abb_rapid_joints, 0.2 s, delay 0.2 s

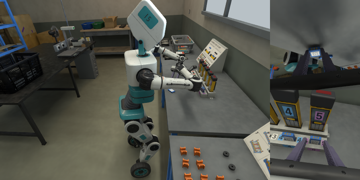R joints 80 6 -94 91 -144 93 100, 575 0 889, 69 -16 -71, -23 -97 0, 59. L joints 90 49 -112 78 -42 85 63, 397 223 847, -49 -51 -71, 72 -69 0, 37. Torso joints 327. Base. Camera -91 -1031 1595, 7 85 -53, 99 -12 -6
T_ROB_R: MoveAbsJ [80.5,6.0,-93.6,91.2,-144.0,93.5,99.8], vmax, fine, tool0;
T_ROB_R: g_MoveTo 59.0;
T_ROB_L: MoveAbsJ [89.6,49.4,-112.4,77.6,-42.2,85.3,63.0], vmax, fine, tool0;
T_ROB_L: g_MoveTo 37.1;
Set_torso [327.1];
Set_base [0.0,0.0,0.0];

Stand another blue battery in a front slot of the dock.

T_ROB_R: MoveAbsJ [90.0,5.8,-90.0,96.3,-133.6,99.8,99.9], vmax, fine, tool0;
T_ROB_L: MoveAbsJ [98.5,48.5,-108.8,84.1,-53.9,82.7,63.1], vmax, fine, tool0;
T_ROB_L: g_MoveTo 0.0;
